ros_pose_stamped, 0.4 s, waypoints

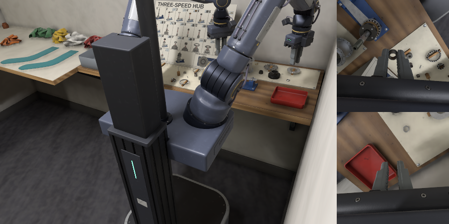R 475 -369 977, 0 0 -100, 84 -54 0, 15. L 386 -72 1014, 0 0 -100, -71 71 0, 14. Base. Camera -661 -476 1501, 67 46 -58, 51 -86 -9
right_pose: {position: {x: 0.4746, y: -0.3692, z: 0.9766}, orientation: {x: 0.877, y: 0.481, z: 0.001, w: 0.002}}
right_gripper: {position: 0.0147}
left_pose: {position: {x: 0.3865, y: -0.0715, z: 1.0138}, orientation: {x: -0.383, y: 0.924, z: 0.001, w: 0.003}}
left_gripper: {position: 0.0142}
base: {forward: 0.0000, left: 0.0000, turn_left: 0.000}

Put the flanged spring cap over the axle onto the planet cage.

right_pose: {position: {x: 0.4746, y: -0.3695, z: 0.9764}, orientation: {x: 0.877, y: 0.481, z: 0.001, w: 0.002}}
left_pose: {position: {x: 0.4206, y: -0.1261, z: 1.0467}, orientation: {x: -0.454, y: 0.891, z: -0.001, w: 0.003}}
left_gripper: {position: 0.0001}
base: {forward: 0.0001, left: 0.0000, turn_left: 0.000}
